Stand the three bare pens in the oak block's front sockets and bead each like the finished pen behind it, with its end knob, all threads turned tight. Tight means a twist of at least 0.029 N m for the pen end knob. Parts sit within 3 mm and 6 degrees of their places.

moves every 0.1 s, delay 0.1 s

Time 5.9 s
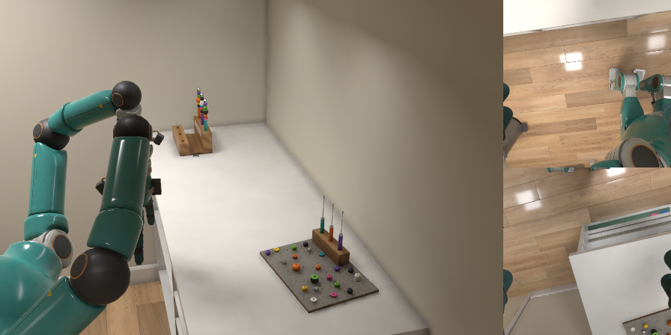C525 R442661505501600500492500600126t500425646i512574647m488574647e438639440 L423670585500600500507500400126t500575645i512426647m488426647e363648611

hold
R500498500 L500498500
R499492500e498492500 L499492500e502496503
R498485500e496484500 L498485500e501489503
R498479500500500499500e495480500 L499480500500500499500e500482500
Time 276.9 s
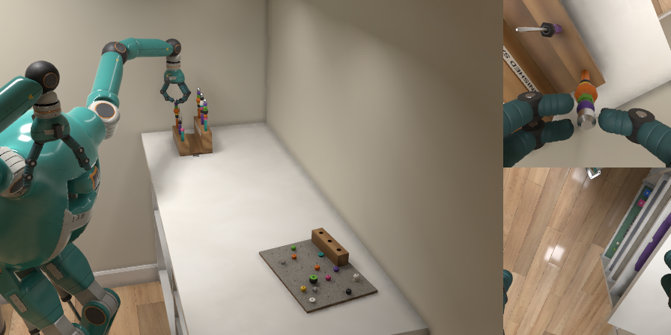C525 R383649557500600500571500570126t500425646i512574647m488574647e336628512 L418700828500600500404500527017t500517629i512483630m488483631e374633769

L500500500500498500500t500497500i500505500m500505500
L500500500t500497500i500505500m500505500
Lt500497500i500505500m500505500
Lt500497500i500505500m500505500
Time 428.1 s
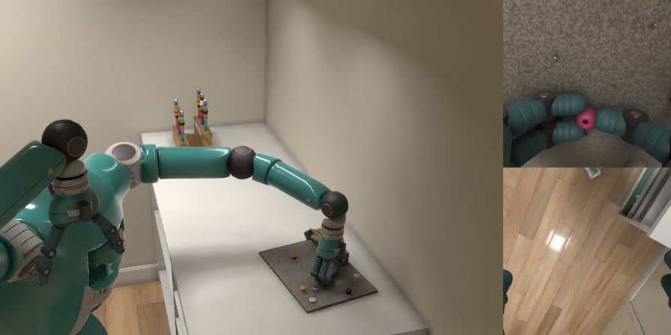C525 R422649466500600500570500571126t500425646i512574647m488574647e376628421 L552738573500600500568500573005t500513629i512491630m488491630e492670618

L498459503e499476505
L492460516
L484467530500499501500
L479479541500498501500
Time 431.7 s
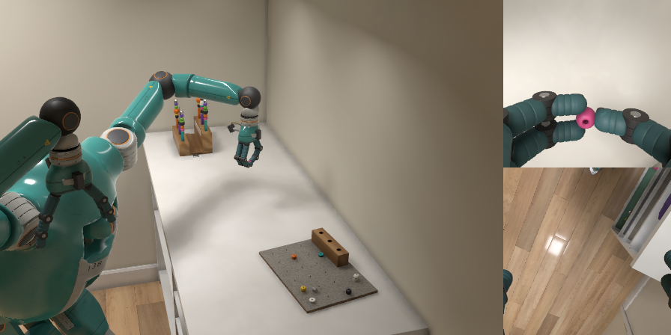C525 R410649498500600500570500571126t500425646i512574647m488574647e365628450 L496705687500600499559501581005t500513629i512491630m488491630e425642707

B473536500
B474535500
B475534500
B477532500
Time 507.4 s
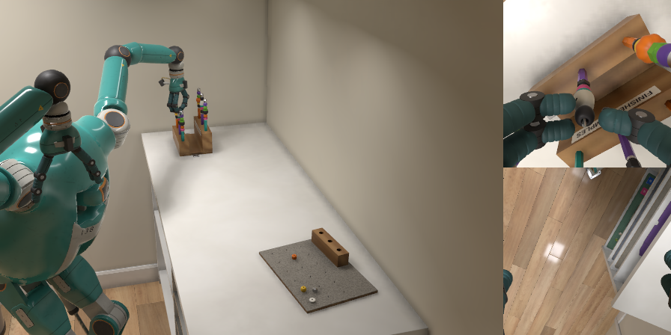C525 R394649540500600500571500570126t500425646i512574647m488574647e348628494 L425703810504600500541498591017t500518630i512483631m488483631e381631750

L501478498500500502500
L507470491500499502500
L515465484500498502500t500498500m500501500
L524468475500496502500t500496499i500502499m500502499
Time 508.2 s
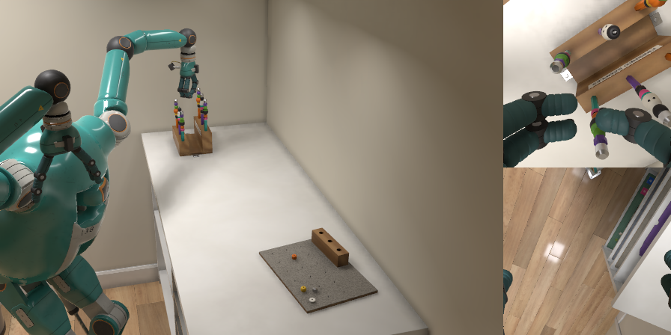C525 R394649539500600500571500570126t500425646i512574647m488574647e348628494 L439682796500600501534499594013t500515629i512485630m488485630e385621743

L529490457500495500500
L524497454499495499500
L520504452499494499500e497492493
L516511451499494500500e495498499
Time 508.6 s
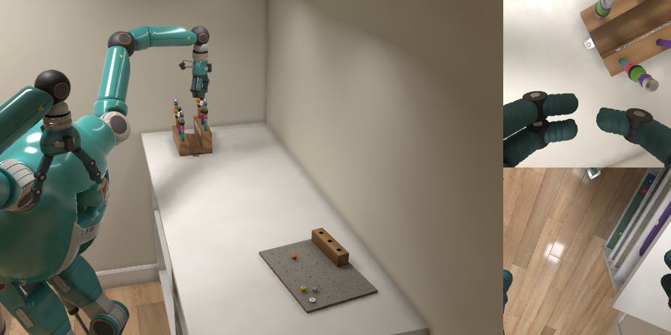C525 R394649539500600500571500570126t500425646i512574647m488574647e348628494 L451678777500600501527499596013t500516629i512485631m488485630e387616739

L514515451499495500500e495503503
L513516451500495500500e497508507
L512516451500495500500e500515512
L512515451499495500500e506518515
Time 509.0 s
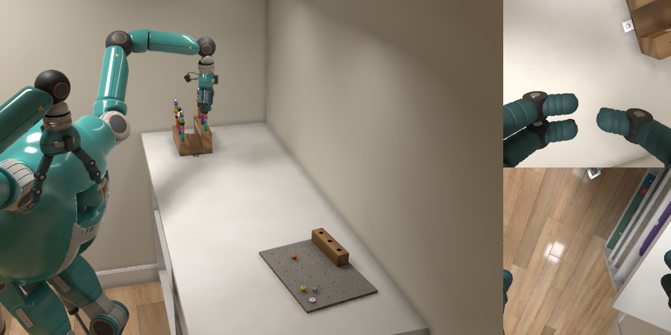C525 R394649540500600500571500570126t500425646i512574647m488574647e348628494 L458683755500600501519499598013t500516629i512485631m488485630e386617740

L513515451499494500500e512513510
L514515451499494499500e518506504
L513515451500495500500e521505502
L512514454500495500500
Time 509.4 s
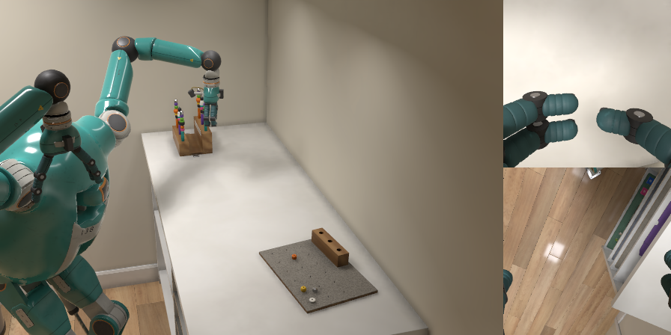C525 R394649540500600500571500570126t500425646i512574647m488574647e348628494 L464690734500600501511499599013t500516629i512485631m488485630e390622744

L511513460499496500500
L508510470499497500500
L505507480499498500500
L503503490
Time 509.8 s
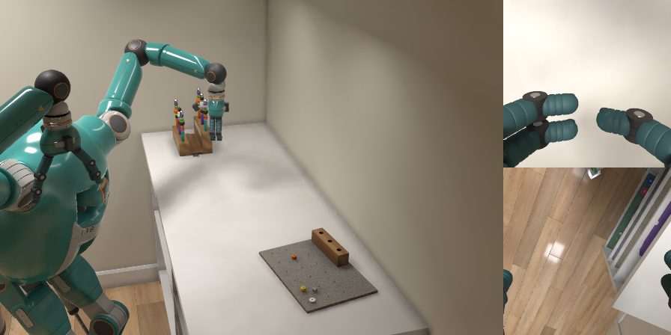C525 R394649540500600500571500570126t500425646i512574647m488574647e348628494 L468695716500600501506499600013t500516629i512485631m488485630e401625745

hold
hold
L500500500500499500500
L500500500
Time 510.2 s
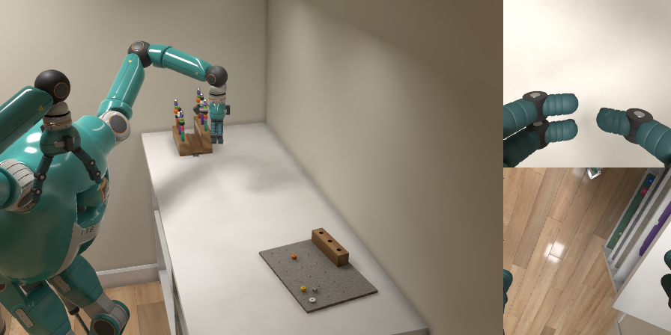C525 R394649540500600500571500570126t500425646i512574647m488574647e348628494 L469696714500600500505500600013t500516629i512485631m488485630e402626745

hold
B500499500
B502497500
B506493500
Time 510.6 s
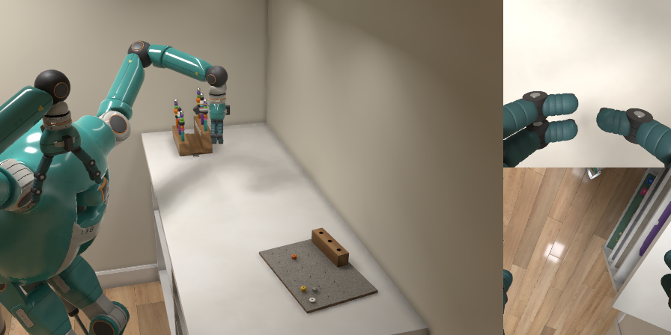C525 R394649539500600500571500570126t500425646i512574647m488574647e348628494 L469696713500600500504500600013t500516629i512485631m488485630e402626745

B510487500
B513482500
B517478500
B520473500
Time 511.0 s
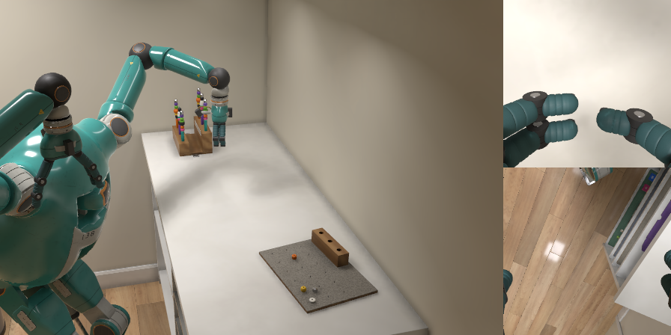C525 R396649532500600500571500570126t500425646i512574647m488574647e350628488 L472696706500600500504500600013t500516629i512485631m488485630e404626739

B522470500
B524468500
B526466500
B527464500
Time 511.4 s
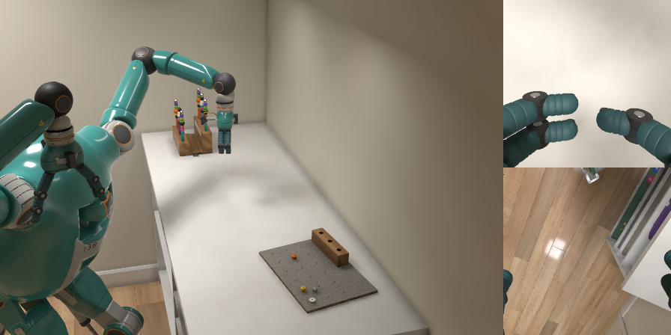C525 R402649516500600500571500570126t500425646i512574647m488574647e355628473 L477696690500600500504500600013t500516629i512485631m488485630e410626724

B527464500
B526464500
B525465500
B524468500
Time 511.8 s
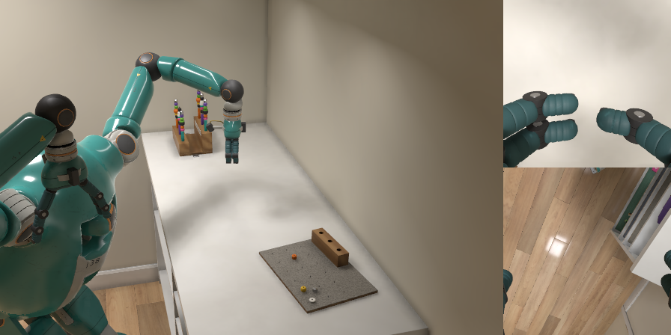C525 R409649497500600500571500570126t500425646i512574647m488574647e362628455 L484696671500600500504500600013t500516629i512485631m488485630e416626705

B523471500
B520474500
B517477500
B513482500
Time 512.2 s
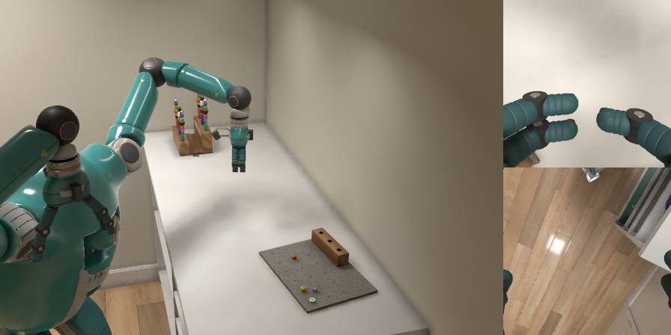C525 R414649482500600500571500570126t500425646i512574647m488574647e367628439 L489696657500600500504500600013t500516629i512485631m488485630e422626689

B509487500
B506492500
hold
hold
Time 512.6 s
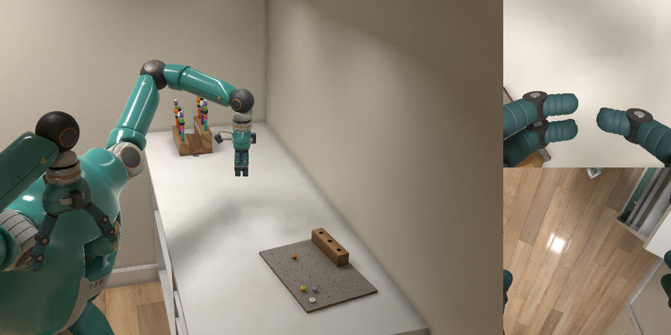C525 R416649476500600500571500570126t500425646i512574647m488574647e370628432 L491696651500600500504500600013t500516629i512485631m488485630e424626682

hold
hold
hold
L501500498
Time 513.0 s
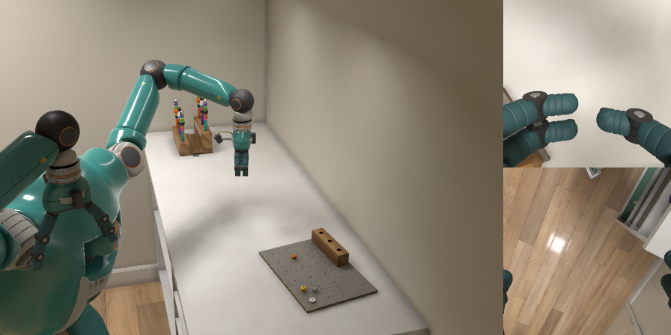C525 R416649477500600500571500570126t500425646i512574647m488574647e370628432 L491696651500600500504500600013t500516629i512485631m488485630e424626682

L505503491500498500500
L510507481500496500500
L517510470500495500500
L521513462500493500500
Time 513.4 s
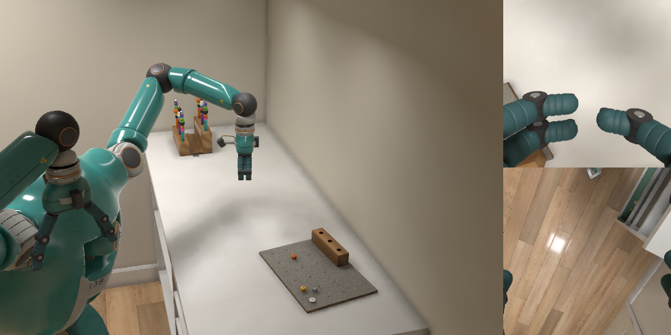C525 R416649477500600500571500570126t500425646i512574647m488574647e370628432 L494698645500600501500499600013t500516629i512485631m488485630e429629683

L523515459499492500500e556567502
L524516458499492500500e557569491
L525515455500491500500e555557477
L525515452501492500500e550542467
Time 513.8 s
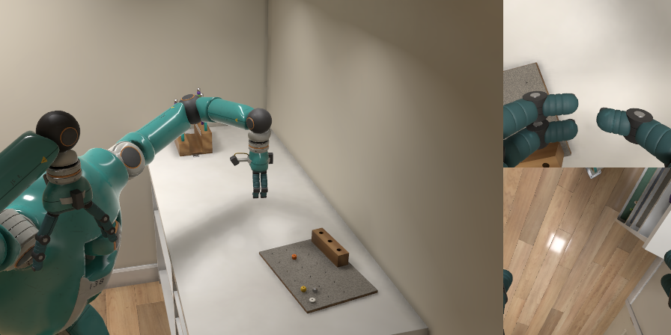C525 R416649477500600500571500570126t500425646i512574647m488574647e370628432 L505704627500600500489500599013t500516629i512485631m488485630e451654683

L524515453500492500500e541527465
L524516454500492500500e535518463
L525515453500492500500e532511460
L525515453500492500500e528508459
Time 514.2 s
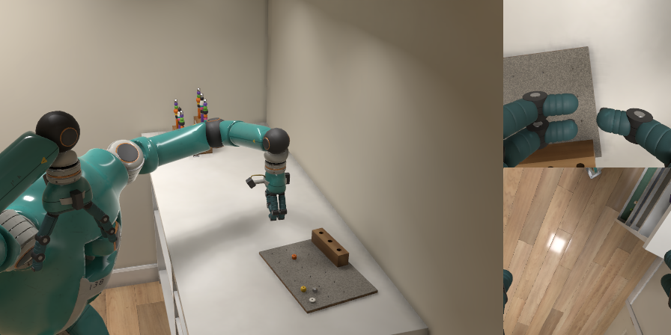C525 R416649477500600500571500570126t500425646i512574647m488574647e370629432 L516710607499600500476499597013t500516629i512485631m488485630e471668667

L524516454500492500500
L524515455500492499500
L525515455499492499500
L525515454499491499500
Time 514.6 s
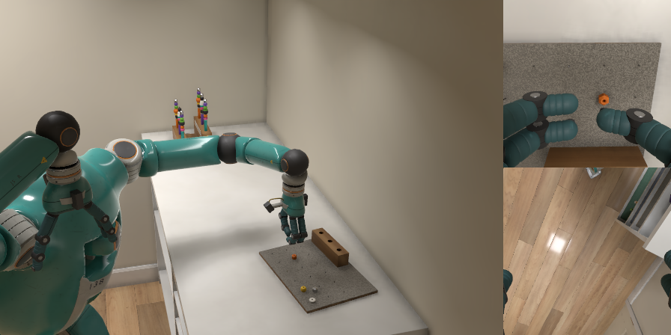C525 R416649477500600500571500570126t500425646i512574647m488574647e370628432 L527717586499600501465499594013t500516629i512485631m488485630e483673648

L524515454500491499500
L523516455500492500500
L521521461500493500500
L516525470500495499500
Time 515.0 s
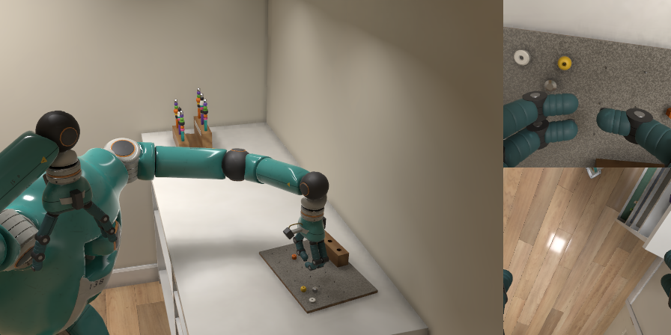C525 R416649477500600500571500570126t500425646i512574647m488574647e370628432 L538724566499600500453499588013t500516629i512485631m488485630e489675624

L510524482500497499500
L505520493
L501512499
hold
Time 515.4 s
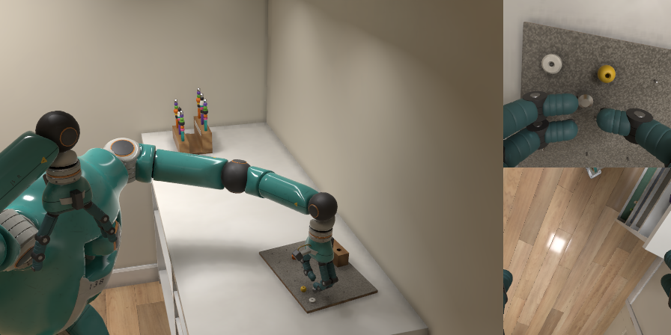C525 R416649477500600500571500570126t500425646i512574647m488574647e370628432 L542733560499600501449499586013t500516629i512485631m488485630e489679612

hold
hold
hold
L500507500
L499512500
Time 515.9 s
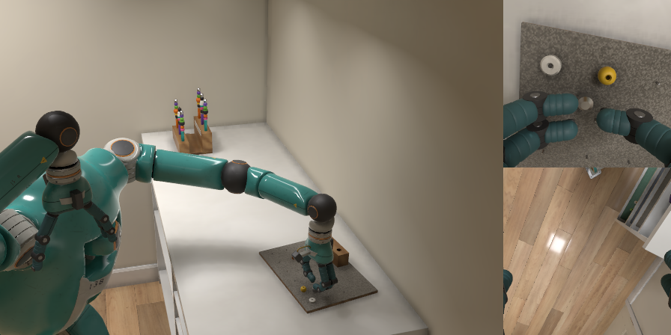C525 R416649477500600500571500570126t500425646i512574647m488574647e370628432 L542733560500600501449499586013t500516629i512485631m488485630e489679612

L498514500
L499511500
L499506500
L500502500
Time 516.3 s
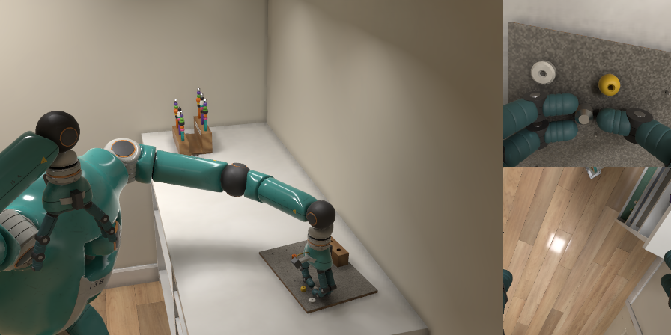C525 R416649477500600500571500570126t500425646i512574647m488574647e370628432 L541739560500600500450499586013t500516629i512485631m488485630e488682613

hold
Lt500496500i500504500m500504500
Lt500495500
Li500505500m500504500
Lt500496500i500505500m500504500
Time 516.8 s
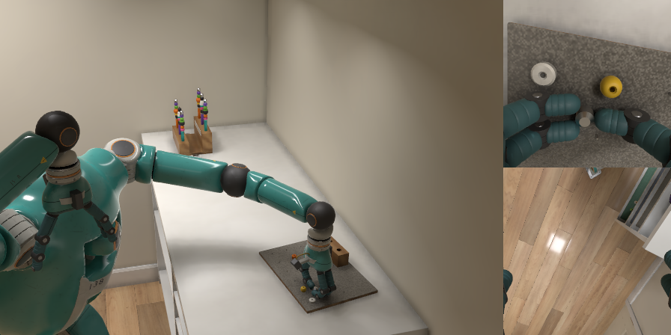C525 R416649477500600500571500570126t500425646i512574647m488574647e370628432 L541739560500600500450500586008t500513629i512488630m488488630e488682612

Lt500502500i500500501m500504500
Lt500501500i500501500m500500501
Lt500499499i500502499m500500499
Lt500496498m500501499
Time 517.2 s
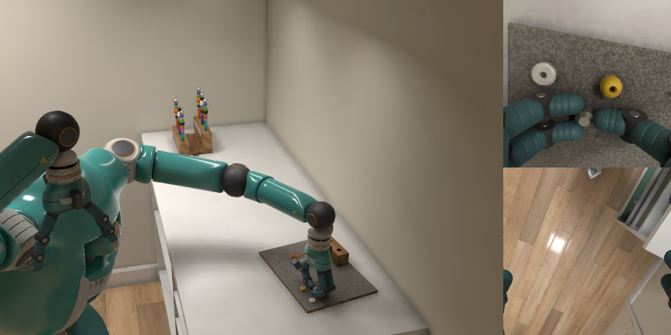C525 R416649477500600500571500570126t500425646i512574647m488574647e370628432 L541739560500600500450500586006t500513630i512489631m488490630e488682612

hold
Li500503499
hold
hold
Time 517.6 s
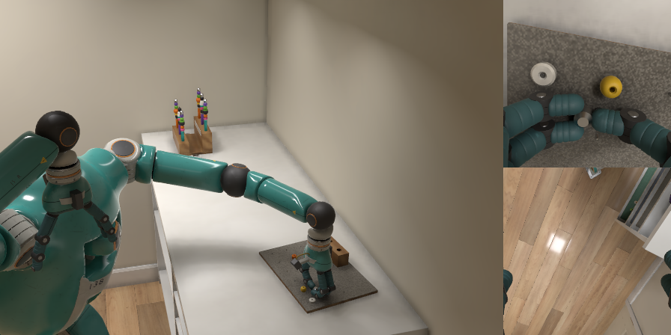C525 R416649477500600500571500570126t500425646i512574647m488574647e370628432 L541739560500600500450500586004t500511629i512489630m488490630e488682612

L500491501500500500500
L500482501500502500500
L500476500499507500500
L499477500499513500500
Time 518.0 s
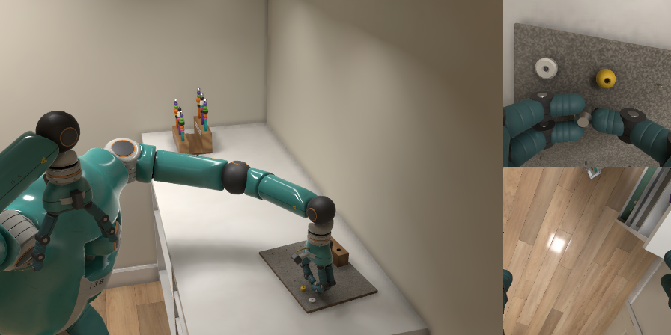C525 R416649477500600500571500570126t500425646i512574647m488574647e370628432 L541734560500600500452500588004t500511629i512490630m488490630e489680613

L498476504500516500500
L496475511500517500500
L489478526500512500500
L483483541500506500500
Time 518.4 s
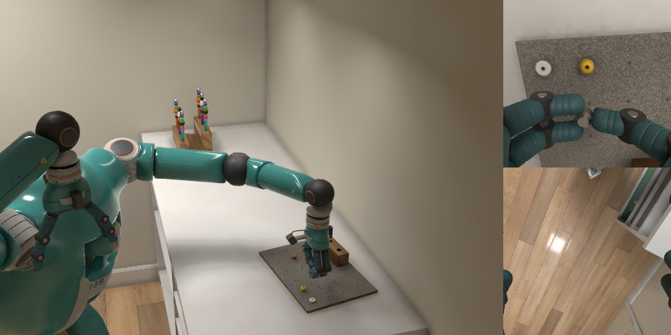C525 R416649477500600500571500570126t500425646i512574647m488574647e370628432 L539723563500600500473500596004t500511629i512490630m488490630e489675617

L479487549
L478490550
L479491549
L479490549500499500500
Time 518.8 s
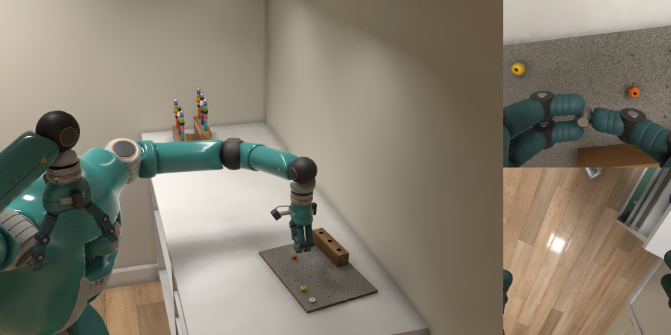C525 R416649477500600500571500570126t500425646i512574647m488574647e370628432 L530718584500600500476500597004t500511629i512490630m488490630e486674640

L479490549
L478490549
L478490549
L479490549
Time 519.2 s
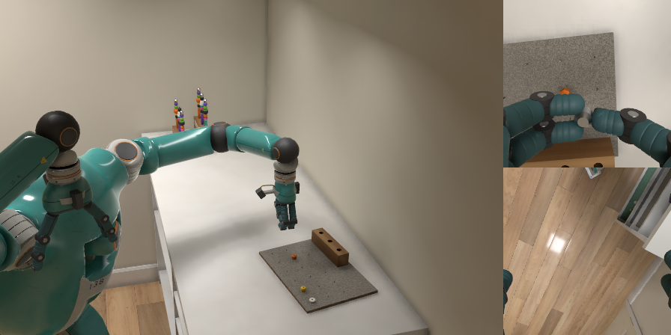C525 R416649477500600500571500570126t500425646i512574647m488574647e370628432 L520714606501600500475500597004t500511629i512490630m488490630e475669661

L479490549500499501500
L478490549
L479490549
L479489549500500500500t500499500i500502499
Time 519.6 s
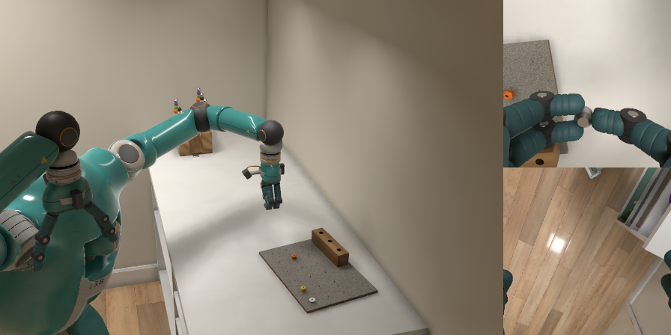C525 R416649477500600500571500570126t500425646i512574647m488574647e370628432 L510710627500600500474500597004t500511629i512490630m488490630e459659678

L479490549
L478490549
L480491545501499500500
L483491540e465471500
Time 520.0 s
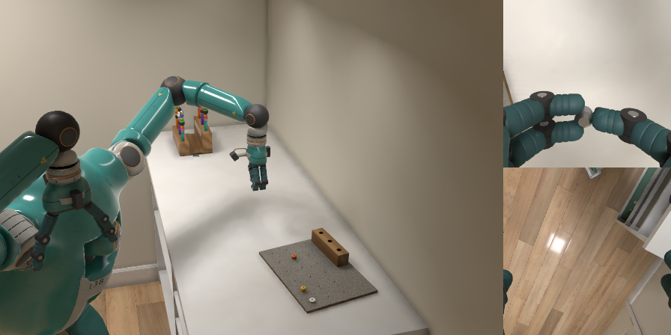C525 R416649477500600500571500570126t500425646i512574647m488574647e370628432 L501706649500600500474500597005t500512629i512490630m488490630e438640685

L487494531e474483500
L491496521
L495498511
hold
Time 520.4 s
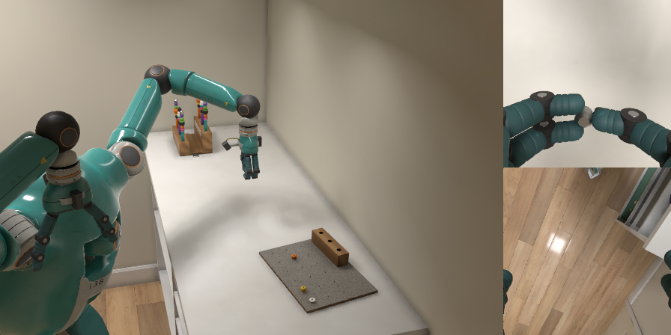C525 R416649477500600500571500570126t500425646i512574647m488574647e370628432 L495703661500600500473500596005t500512629i512490630m488490630e427631684

hold
hold
B499502500
B496505500
B492510500
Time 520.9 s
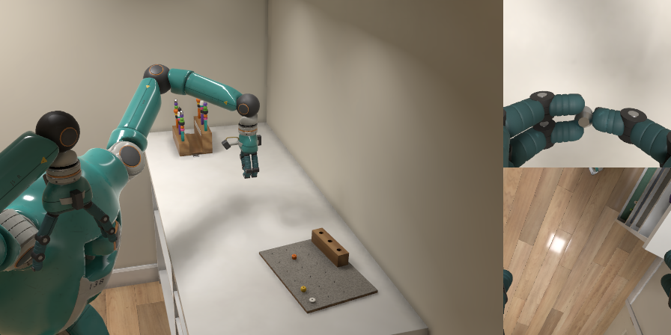C525 R416649477500600500571500570126t500425646i512574647m488574647e370628432 L495703661500600500473500596005t500512629i512490630m488490630e426630684

B488516500
B484521500
B480525500
B477529500
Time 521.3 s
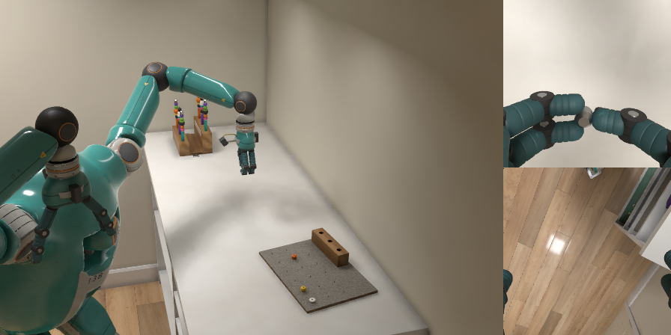C525 R413649484500600500571500570126t500425646i512574647m488574647e367628439 L493703669500600500473499596005t500512629i512490630m488490630e423630692

B475532500
B474534500
B473535500
B472536500
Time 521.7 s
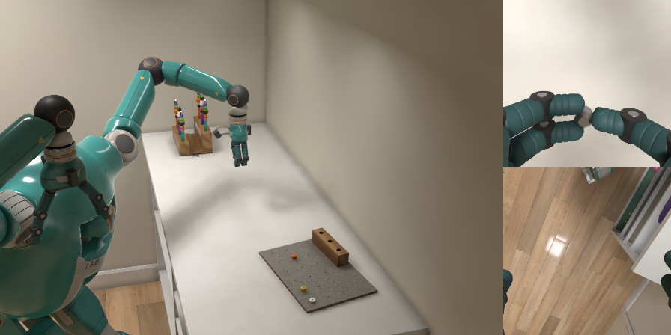C525 R407649501500600500571500570126t500425646i512574647m488574647e361628456 L486703685500600500473500596005t500512629i512490630m488490630e417630708

B472536500
B473534500
B475532500
B477530500
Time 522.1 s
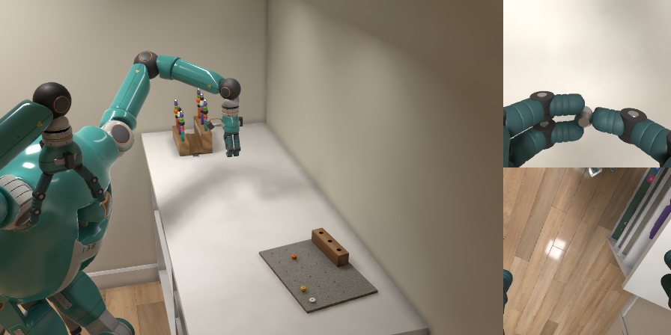C525 R400649520500600500571500570126t500425646i512574647m488574647e354628474 L479703704500600500473500596005t500512629i512490630m488490630e410630727

B480526500
B483522500
B486517500
B490512500
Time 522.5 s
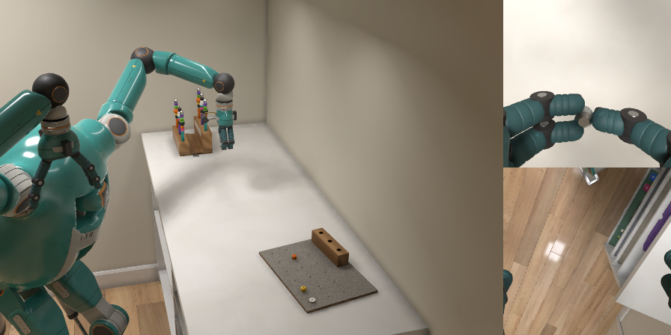C525 R395649534500600500571500570126t500425646i512574647m488574647e349628488 L474703718500600500473500596005t500512629i512490630m488490630e405630741

B495507500
hold
L501500498500500500500
hold
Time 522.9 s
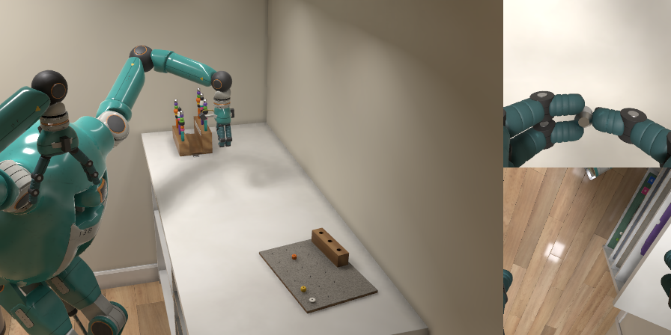C525 R393649538500600500571500570126t500425646i512574647m488574647e347628493 L473703722500600500473500596005t500512629i512490630m488490630e403630745

hold
hold
hold
hold
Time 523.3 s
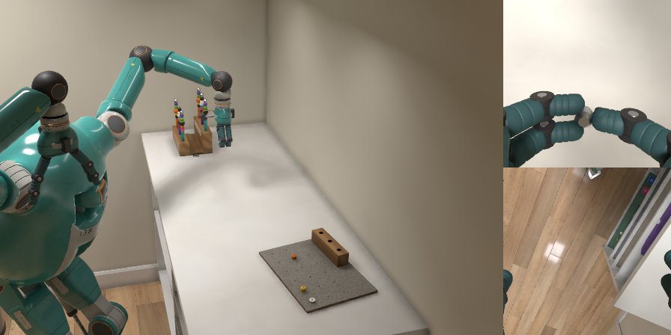C525 R393649538500600500571500570126t500425646i512574647m488574647e347628492 L473703722500600500473500596005t500512629i512490630m488490630e403630745

L496497507500496500500
L491494517500492500500
L487490526500488500500
L484488531500484499500
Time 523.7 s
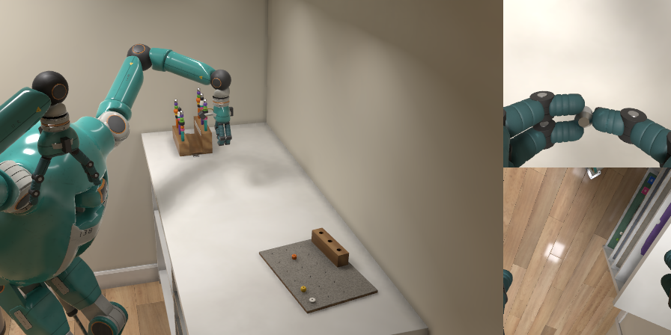C525 R393649537500600500571500570126t500425646i512574647m488574647e347628492 L471702725500600500467500595005t500512629i512490630m488490630e400628744

L482487535500482499500
L481487537500482500500
L481487537499482500500
L481487538500481500500e481494496
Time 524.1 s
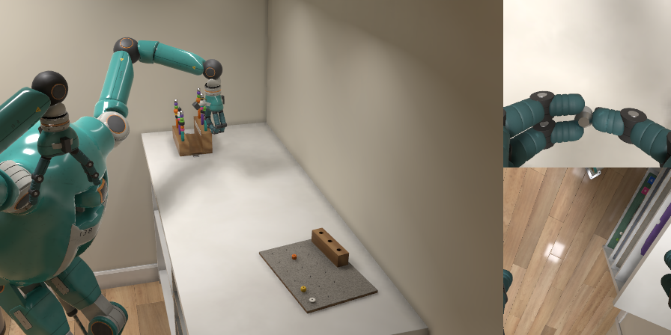C525 R393649537500600500571500570126t500425646i512574647m488574647e347628492 L463697740500600500444500583005t500512629i512490630m488490630e390622742

L481486538500481500500
L481486537500482500500
L481486537500482500500e487500500
L481487537500481500500e487510508
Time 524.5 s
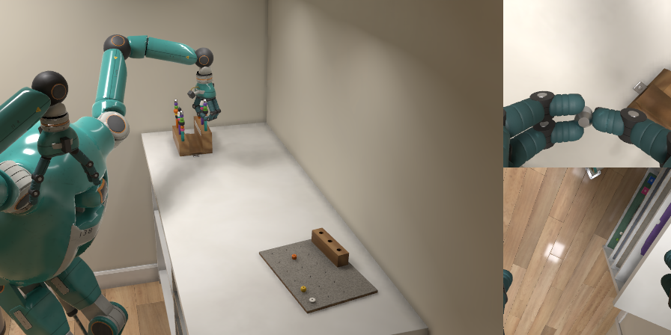C525 R393649538500600500571500570126t500425646i512574647m488574647e347628492 L455691756501600499423501564005t500512629i512490630m488490630e383619740

L480487538500481500500e487517512
L480487538500481500500e490516510
L481487537500481500500e495511507
L482488536500482500500e499504503
